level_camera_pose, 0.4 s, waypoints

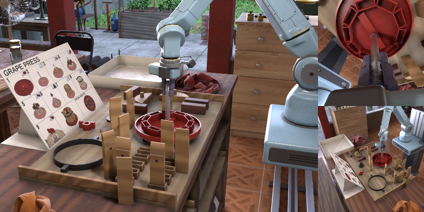R 35 445 1224, -1 100 -1, -78 0 63, 15. Base. Camera 621, 0 37 93, 100 0 0
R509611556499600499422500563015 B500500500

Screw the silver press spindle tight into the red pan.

R508611556499600499501501600000
